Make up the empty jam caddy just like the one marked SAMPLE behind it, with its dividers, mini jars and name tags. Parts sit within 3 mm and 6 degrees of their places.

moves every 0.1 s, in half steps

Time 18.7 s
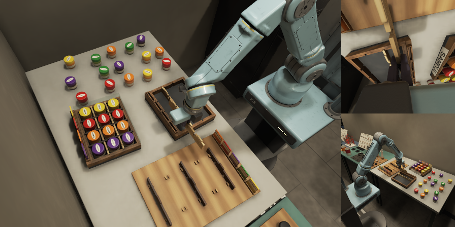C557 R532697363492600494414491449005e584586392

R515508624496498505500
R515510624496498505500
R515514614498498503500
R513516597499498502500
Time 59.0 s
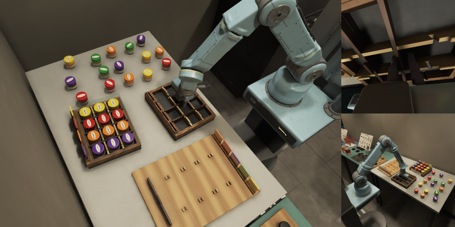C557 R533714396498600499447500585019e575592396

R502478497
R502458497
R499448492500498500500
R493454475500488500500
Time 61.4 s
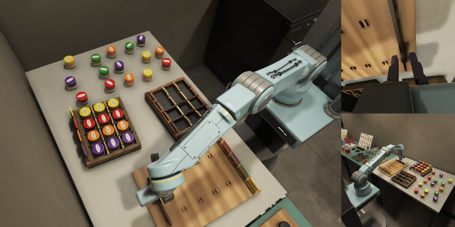C557 R509705300499600500411500453023e569636353

hold
hold
hold
R498506499
R498516496500500497500
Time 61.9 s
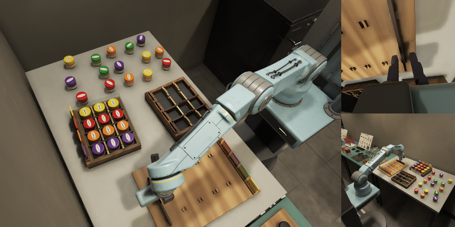C557 R509705300499600500411499454023e569636353

R500536497
R500548500
R497538500
R496520499
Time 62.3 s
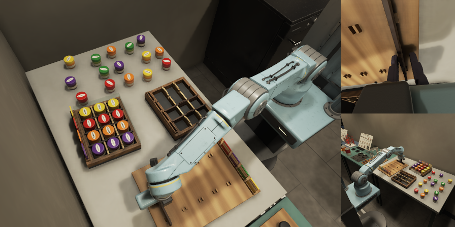C557 R509714300501600500411501454023e567642352

R497506498
hold
hold
R500500500500500500477
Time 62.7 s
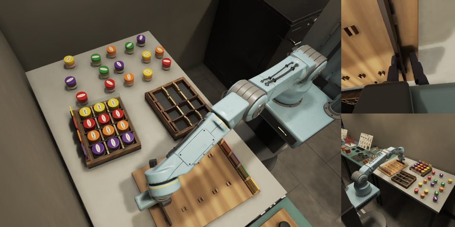C557 R508714300501600500411500454023e567644352

hold
hold
hold
hold
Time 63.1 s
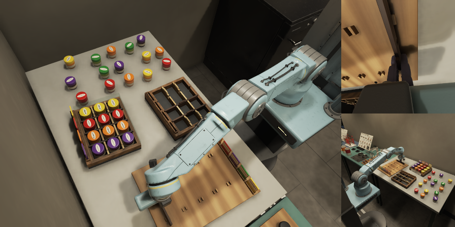C557 R508714299500600500411500453005e567644352

hold
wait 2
R500486500
R500468500
R502442501
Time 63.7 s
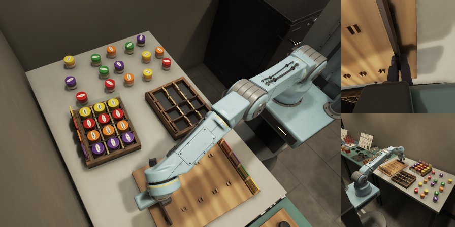C557 R508713299501600500411501454005e567642352

R500426500
R500418500
R500422500
R500438500
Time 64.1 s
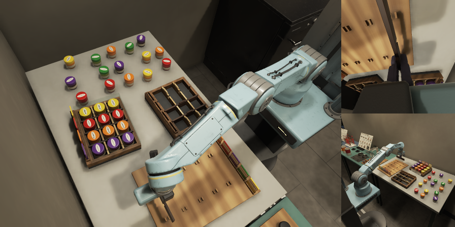C557 R508695299500600500411500454005e569635353

R500456500
R500480500
hold
hold
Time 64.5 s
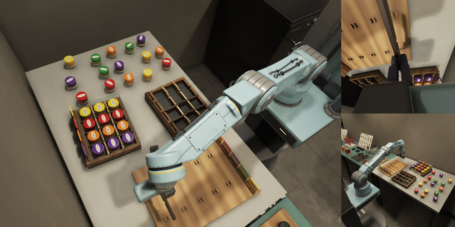C557 R508689299501600500411500454005e570634353

hold
hold
B500498500
B500490500
B500480500
